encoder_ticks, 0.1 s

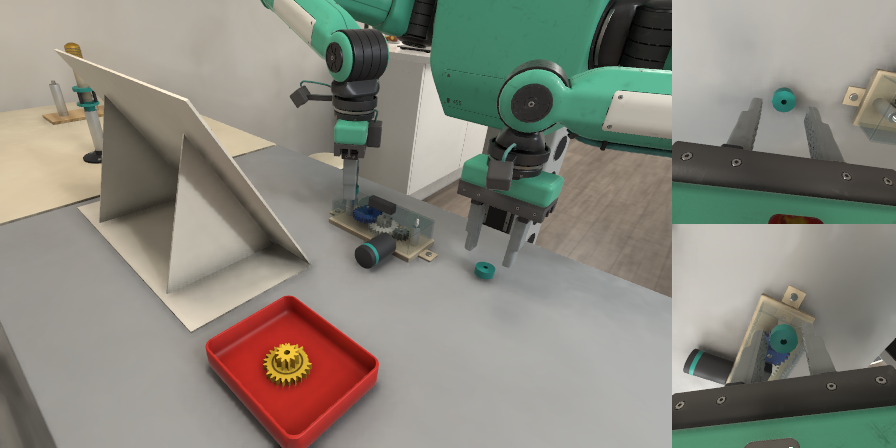R joints 105 20 -112 106 -81 70 -48, 517 -27 65, 0 0 -100, -77 -63 0, 37. L joints 81 53 -87 121 -96 89 72, 485 221 49, 0 -1 -100, 7 -100 1, 45. Torso joints 562. Base. Camera 960 406 354, -59 -62 -51, -74 68 3
3245,2279,775,3254,1132,2849,1504,37,2974,2650,1061,3428,950,3063,2869,45,562,0,0,2048

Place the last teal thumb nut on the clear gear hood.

3229,2284,795,3254,1121,2867,1187,37,2974,2650,1061,3428,951,3064,2869,45,562,0,0,2048
